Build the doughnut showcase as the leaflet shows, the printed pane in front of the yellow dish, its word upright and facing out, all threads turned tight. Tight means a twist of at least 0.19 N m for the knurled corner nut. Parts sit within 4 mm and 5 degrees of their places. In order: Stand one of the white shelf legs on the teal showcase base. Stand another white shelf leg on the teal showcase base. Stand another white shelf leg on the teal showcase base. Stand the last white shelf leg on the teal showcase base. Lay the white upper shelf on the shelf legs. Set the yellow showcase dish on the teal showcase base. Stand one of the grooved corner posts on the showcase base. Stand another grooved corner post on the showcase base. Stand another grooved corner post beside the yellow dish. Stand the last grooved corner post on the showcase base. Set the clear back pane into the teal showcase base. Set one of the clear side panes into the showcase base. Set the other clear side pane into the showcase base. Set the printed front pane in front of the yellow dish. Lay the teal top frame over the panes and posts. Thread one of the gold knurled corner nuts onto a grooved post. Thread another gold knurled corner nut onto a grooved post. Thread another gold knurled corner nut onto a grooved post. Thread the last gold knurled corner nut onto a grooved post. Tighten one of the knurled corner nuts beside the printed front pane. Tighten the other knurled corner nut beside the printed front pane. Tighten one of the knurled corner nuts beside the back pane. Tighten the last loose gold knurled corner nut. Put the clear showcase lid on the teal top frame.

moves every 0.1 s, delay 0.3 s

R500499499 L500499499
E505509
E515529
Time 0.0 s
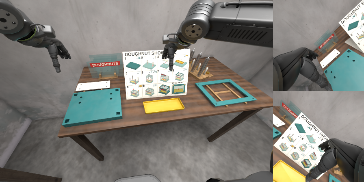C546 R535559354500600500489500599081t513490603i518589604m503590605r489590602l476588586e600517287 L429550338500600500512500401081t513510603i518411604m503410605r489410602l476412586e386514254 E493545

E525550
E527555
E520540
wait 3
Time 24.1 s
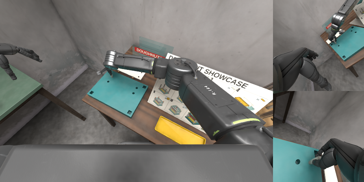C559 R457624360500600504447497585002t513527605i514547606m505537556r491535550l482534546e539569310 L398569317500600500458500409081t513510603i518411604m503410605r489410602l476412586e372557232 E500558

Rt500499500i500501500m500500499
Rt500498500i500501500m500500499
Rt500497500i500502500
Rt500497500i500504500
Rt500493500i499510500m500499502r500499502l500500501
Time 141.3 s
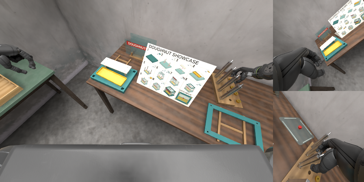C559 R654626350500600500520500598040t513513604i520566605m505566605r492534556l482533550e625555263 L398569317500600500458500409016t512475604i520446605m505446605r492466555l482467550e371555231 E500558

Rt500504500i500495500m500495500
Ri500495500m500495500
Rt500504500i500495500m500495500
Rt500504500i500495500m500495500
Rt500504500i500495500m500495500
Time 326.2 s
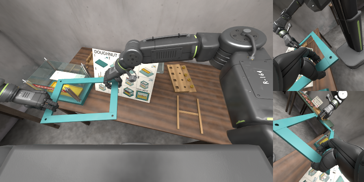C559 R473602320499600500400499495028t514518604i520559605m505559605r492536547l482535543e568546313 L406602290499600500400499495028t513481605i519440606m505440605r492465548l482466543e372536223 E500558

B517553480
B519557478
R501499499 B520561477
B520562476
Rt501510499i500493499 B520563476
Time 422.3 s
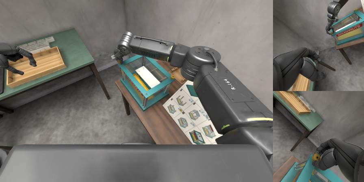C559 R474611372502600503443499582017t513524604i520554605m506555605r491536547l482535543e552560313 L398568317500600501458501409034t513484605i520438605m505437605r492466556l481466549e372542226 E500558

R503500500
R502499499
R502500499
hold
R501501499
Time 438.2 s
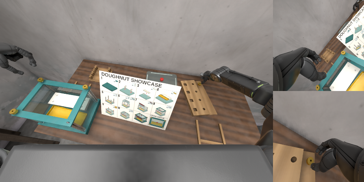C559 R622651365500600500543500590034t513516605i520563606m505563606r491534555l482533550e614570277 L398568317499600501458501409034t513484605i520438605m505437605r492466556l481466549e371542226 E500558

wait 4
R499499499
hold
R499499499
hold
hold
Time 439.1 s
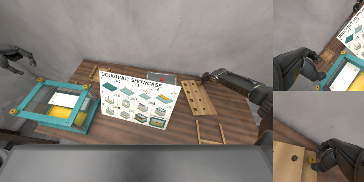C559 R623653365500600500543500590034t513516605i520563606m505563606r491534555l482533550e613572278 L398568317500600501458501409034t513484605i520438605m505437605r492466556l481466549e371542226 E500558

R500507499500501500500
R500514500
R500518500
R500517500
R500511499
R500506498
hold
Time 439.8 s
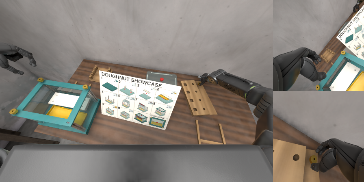C559 R622657365500600500543500590034t513516605i520563606m505563606r491534555l482533550e612574279 L398568317500600501458501409034t513484605i520438605m505437605r492466556l481466549e371542226 E500558

hold
hold
Rt500503500i500497500m500497500
Rt500506500i500494500m500495500
Rm500495500
Rt500505500i500494500m500494500
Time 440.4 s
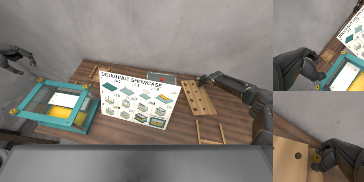C559 R622660365500600500544500590034t513516605i520563606m505563606r491534555l482533550e610576280 L398568317500600501458501409034t513484605i520438605m505437605r492466556l481466549e371542226 E500558

Rt500505500i500494500m500494500
Ri500494500m500494500
Rt500502499i500498499m500498499
Rt501509497i499496498m500497498r500500499l500500499
Rt501515495i499494498m500495497r500500497l501500498
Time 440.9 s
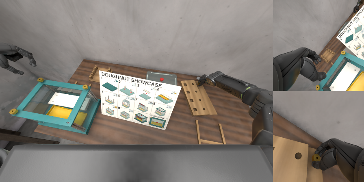C559 R622660365500600500544500590021t513522605i520555606m505556606r491534555l482533550e610576280 L398568317500600501458501409034t513484605i520438605m505437605r492466556l481466549e371542226 E500558

Rt502516495i499493498m500494497
R500497499t501515496i499492498m500493498l501501498
R500489499m500493497r500500498l501500498
R500478499501498500500r500500498e510486496
R500463499500494500500r500500498l500500498
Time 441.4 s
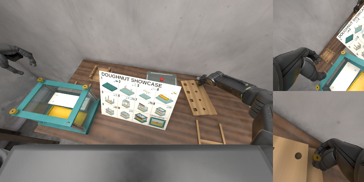C559 R622660365500600500544500590018t513524604i520555605m505555605r492534553l482533548e610576280 L398568317500600501458501409034t513484605i520438605m505437605r492466556l481466549e371542226 E500558

R497451499500489500500
R484447499500485501500r500500498l500500498
R467449499500483501500
R452456499500482501500
R443461499500481500500t502515496m500494498r500501498l500501499
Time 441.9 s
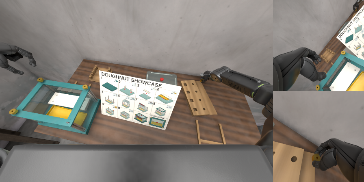C559 R622650365501600500539500592018t513524604i520554605m505555605r492534551l482533546e614570277 L398568317500600501458501409034t513484605i520438605m505437605r492466556l481466549e371542226 E500558

R439465498500481500500
R437466497499481500500e501486502
R437467494499481501500
R437468493499481501500
R436470490500481501500
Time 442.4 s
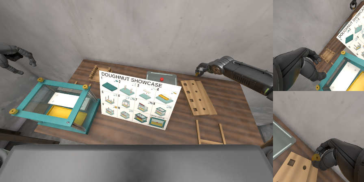C559 R602631365501600501512499599018t513524604i520555605m505555605r492535548l482534544e619562273 L398568317500600501458501409034t513484605i520438605m505437605r492466556l481466549e371542226 E500558

R436470489500481501500
R436471487500481500500
R437470485500481500500
R437471483500481500500e491491516
R437471481499481501500
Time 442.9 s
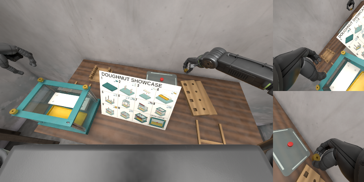C559 R576618362500600501486499599018t513524604i520555605m506555605r492535548l482534544e618559275 L398568317500600501458501409034t513484605i520438605m505437605r492466556l481466549e371542226 E500558

R438472479499481501500
R439472477499481501500
R440472475500481500500
R440473472500481500500
R441473470500481500500
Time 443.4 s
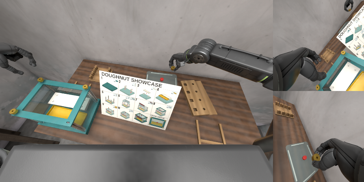C559 R554608356500600501463500593018t513524604i520555605m506555605r492535548l482534544e615556281 L398568317500600501458501409034t513484605i520438605m505437605r492466556l481466549e371542226 E500558

R442474469499481501500e480489523
R443474467499481501500
R444475465499481501500
R445475463500482500500
R446476461500482500500
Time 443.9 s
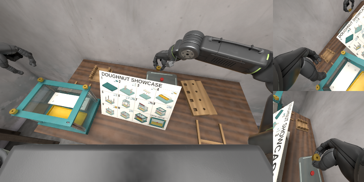C559 R527596344500600501438500579018t513524604i520555605m506555605r492535548l482534544e609553289 L398568317500600501458501409034t513484605i520438605m505437605r492466556l481466549e372542226 E500558

R448478459500482500500
R449479458500481501500
R450480456499481501500
R451483455499481501500e462488521
R453491455500481500500
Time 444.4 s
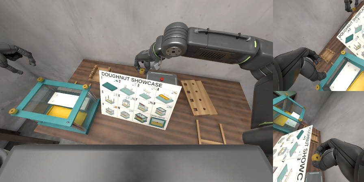C559 R504586329501600501420500560018t513524604i520555605m506555605r492535548l482534544e598548299 L398567317500600501458501409034t513484605i520438605m505437605r492466556l481466549e372542226 E500558

R459504458500481500500
R472525470500482501500
R486543483499483501500
R497548494499485501500
R502541498500489501500
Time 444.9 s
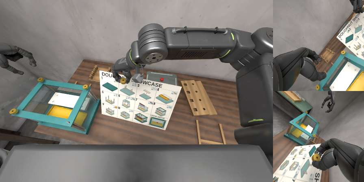C559 R485583312501600501407501536018t513524604i520555605m506555605r492535548l482534544e583545308 L398568317500600501458501409034t513484605i520438605m505437605r492466556l481466549e372542226 E500558

R502526499500493501500
Rt503515496i498491497r500501499l500501499
R500504498500499500500
hold
R501499499
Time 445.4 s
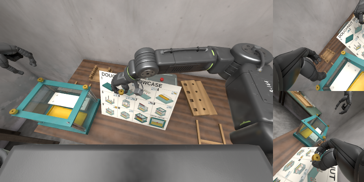C559 R483599309500600500402500520018t513524604i520555605m506555605r492535548l482534544e581555308 L398568317500600501458501409034t513484605i520438605m505437605r492466556l481466549e372542226 E500558

hold
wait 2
R502499499
R503499499
hold
R502499499
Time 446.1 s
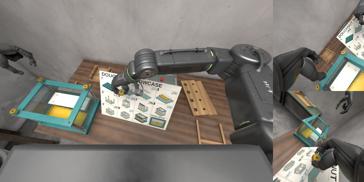C559 R483599309500600500402500519018t514524605i520555605m506554605r492536547l482535543e581556308 L398568317500600501458501409034t513484605i520438605m505437605r492466556l481466549e372542226 E500558

Rt501515495
hold
hold
B499503500
B495510501
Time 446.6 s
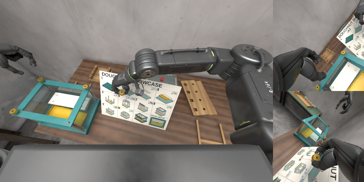C559 R483599310500600500402500519018t514524605i520555605m506554605r492536547l482535543e581556308 L398568317500600501458501409034t513484605i520438605m505437605r492466556l481466549e372542226 E500558

B489521501
B483533502
B479543503
B475550504
B472555503
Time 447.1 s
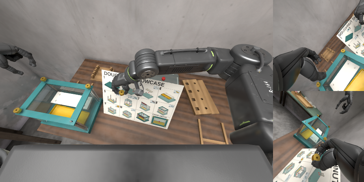C559 R482599309499600500402499519018t514524604i520555605m506554605r492536547l482535543e581556308 L397568317499600501458500409034t513484605i520438605m505437605r492466556l481466549e371542225 E500558

Rt500515495 B471558503
B471558504
B472556504
B474551503
B478545503
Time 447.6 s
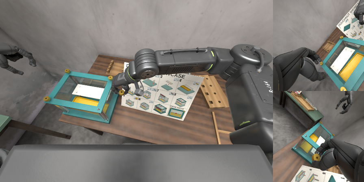C559 R483599309500600500402500519018t513524604i520555605m506555605r492536547l482535543e584556310 L398568317500600501458501409034t513484605i520438605m505437605r492466556l481466549e375542227 E500558

B482536503
B487525502
B493513500
hold
hold
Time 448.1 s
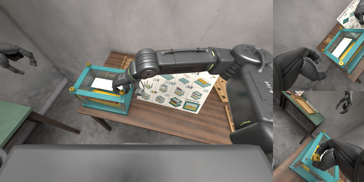C559 R484599310500600500402500519018t512524604i520554605m506555605r492536547l482535543e584556309 L399568318500600501458501409034t513484605i520438605m505437605r492466556l481466549e375542228 E500558

hold
hold
hold
Rt503515496i499492498
hold
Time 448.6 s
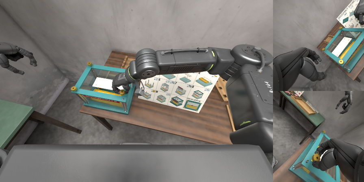C559 R483599310500600500402500520018t512524604i520554605m506555605r492536547l482535543e581556308 L398568317499600501458500409034t513484605i520438605m505437605r492466556l481466549e371542226 E500558

hold
R503510500
R502520500500500501500
R502526500
R502524499
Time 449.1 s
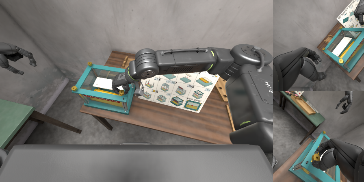C559 R483599310500600500402500519018t513524604i520555605m506555605r492536547l482535543e581556308 L398568317500600501458501409034t513484605i520438605m505437605r492466556l481466549e372542226 E500558

R502516499
hold
hold
hold
hold
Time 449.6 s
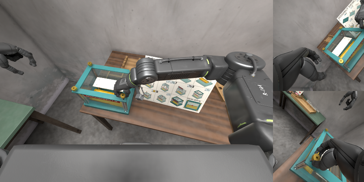C559 R483607310499600500402499519018t514524604i520555606m506555605r492536547l482535543e582561307 L398568317500600501458501409034t513484605i520438605m505437605r492466556l481466549e372542226 E500558

hold
Rt500514496i499491497
R501500499
R501502499499500501500
R501504499
R501504499
R501504499
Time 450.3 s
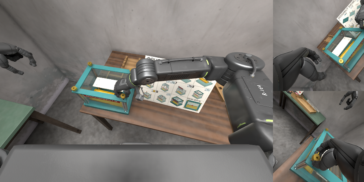C559 R484608310499600500402499519018t513524604i520554605m506555605r492536547l482535543e582562307 L398568317500600501458501409034t513484605i520438605m505437605r492466556l481466549e372542226 E500558

R501503499
R501504499t502515496
R501504499
R501505499
R501499499
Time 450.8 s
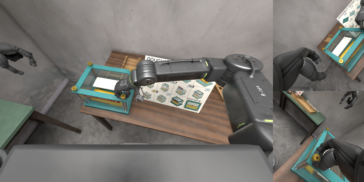C559 R483610310498600499402499519018t512524604i521554605m506555605r492536547l482535543e582563307 L398568317500600501458501409034t513484605i520438605m505437605r492466556l481466549e372542226 E500558

hold
hold
hold
hold
Rt503516495
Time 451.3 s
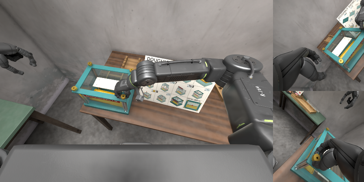C559 R483610310498600499402499519018t512523604i521554605m506554605r492536547l482535543e582563307 L398568317500600501458501409034t513484605i520438605m505437605r492466556l481466549e372542226 E500558

Rt504520493i498490497m499493498
R501500499t504521493m499492498
R501501499m499492497
Rt502517494i498490497m500493497
Rt501514496i498492498m500495498
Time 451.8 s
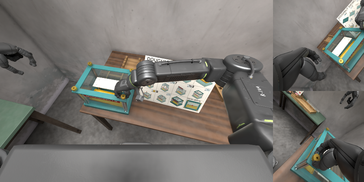C559 R483610310498600499402499519018t513524604i521554605m505554605r492536547l482535543e582563307 L398568317500600501458501409034t513484605i520438605m505437605r492466556l481466549e372542226 E500558

Rt501516495i498491497m501494498
Rt501518494i498489497
R501500499t501520493i498488496m500492497
R501499499
hold
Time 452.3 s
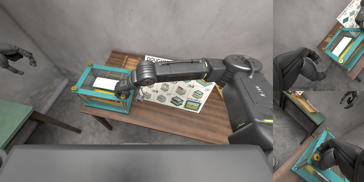C559 R483610310498600499402499519018t514524604i520555605m504554605r492536547l482535543e582563307 L398568317500600501458501409034t513484605i520438605m505437605r492466556l481466549e372542226 E500558

R501498498t500517495i498490497m500493498
R500498499t500513496i498492497m501495498
R500499499
R500501499
R500502499i499491498m500494498
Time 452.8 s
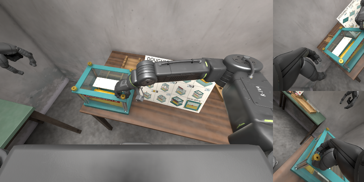C559 R483610310498600499402499519017t513524604i520554605m504555606r492536547l482535543e582563307 L398568317500600501458501409034t513484605i520438605m505437605r492466556l481466549e372542226 E500558

R501502499
R501502499
R501502499
R501502499
R501502499
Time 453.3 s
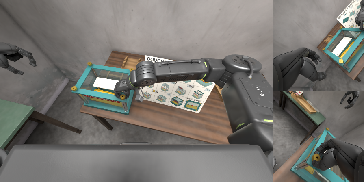C559 R483611310498600499402499519018t513524604i520555605m505555606r492536547l482535543e582564307 L398568317500600501458501409034t513484605i520438605m505437605r492466556l481466549e372542226 E500558

R501502499
R501502499
R501502499
R501502498
R501502498
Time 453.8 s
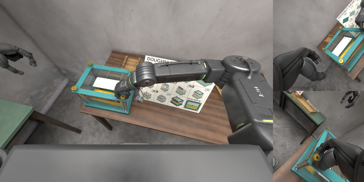C559 R483612310498600499402499519018t513524604i521554606m505555606r492536547l482535543e582564307 L398568317500600501458501409034t513484605i520438605m505437605r492466556l481466549e372542226 E500558

R501502499
R501503499t500515495i498490497m500493497
Rt501518495m500492497
Rt501520494i498489496m500491497
R501501500t501520493i498489496
hold
